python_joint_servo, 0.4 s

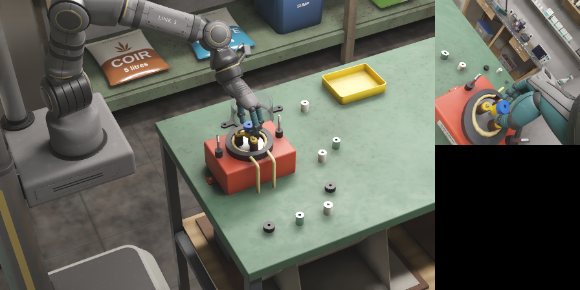R joints 80 12 54 106 -50 54 80, 403 -288 133, 0 0 -100, 15 -99 0, 30, tips 12 18 104, 20 61 105, 5 61 105. Torso joints 498. Base. Camera -146 -1448 1173, 28 70 -65, 91 -41 -5
arm.servo_j([1.394, 0.209, 0.946, 1.854, -0.878, 0.936, 1.397])
arm.gripper.move(0.030)
arm.move_thumb(0.012, 0.018, 0.104)
arm.move_index(0.020, 0.061, 0.105)
arm.move_middle(0.005, 0.061, 0.105)
torso.move(0.498)
base.move(0.000, 0.000, 0.000)

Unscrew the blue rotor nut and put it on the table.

arm.servo_j([1.394, 0.209, 0.946, 1.856, -0.879, 0.934, 1.399])
arm.gripper.move(0.020)
arm.move_thumb(0.013, 0.023, 0.104)
arm.move_index(0.020, 0.055, 0.105)
arm.move_middle(0.005, 0.054, 0.105)
